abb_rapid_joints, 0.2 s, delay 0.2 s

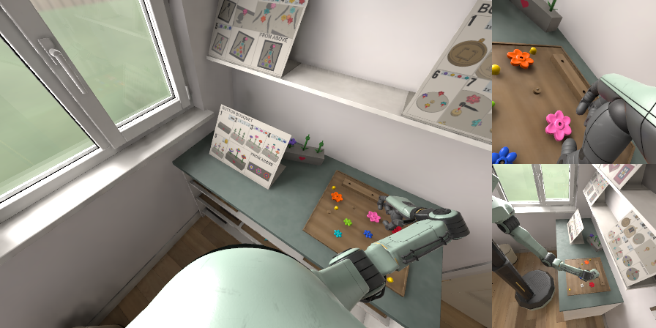R joints 69 42 56 32 -80 -61, 437 -599 864, 0 0 -100, 99 -15 0, 29, tips 22 23 129, 22 90 131, 8 52 89, -13 49 79. Torso joints 642. Base. Camera 107 -1 1618, 64 0 -77, 0 -100 0
MoveAbsJ [68.8,42.2,56.2,32.0,-79.8,-60.6], vmax, fine, tool0;
g_MoveTo 29.4;
Set_thumb [22.1,22.5,129.1];
Set_index [21.9,89.6,130.7];
Set_middle [8.2,52.4,89.4];
Set_ring [-13.4,48.6,79.3];
Set_torso [642.4];
Set_base [0.0,0.0,0.0];

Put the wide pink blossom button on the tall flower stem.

MoveAbsJ [67.9,40.6,58.1,31.4,-79.1,-58.9], vmax, fine, tool0;
g_MoveTo 29.7;
Set_thumb [22.1,21.8,129.2];
Set_middle [8.2,52.0,89.3];
Set_ring [-13.4,48.5,78.9];
